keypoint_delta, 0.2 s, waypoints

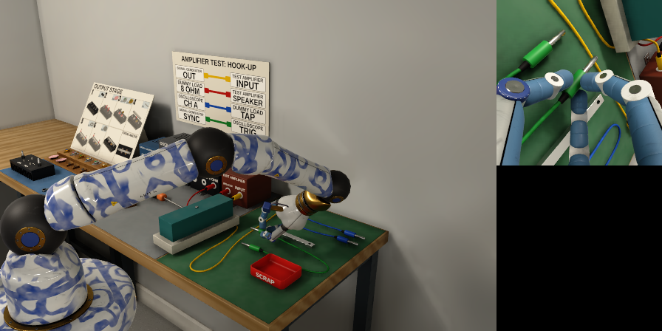R 42 585 1086, -59 67 45, 25 -38 89, 11, tips 0 -15 146, 9 5 145, -13 7 147. Base. Camera 631, 0 35 94, 100 1 0

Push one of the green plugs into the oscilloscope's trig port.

R500490500503496510497505491t500504498i500500500m502496498 B500500500
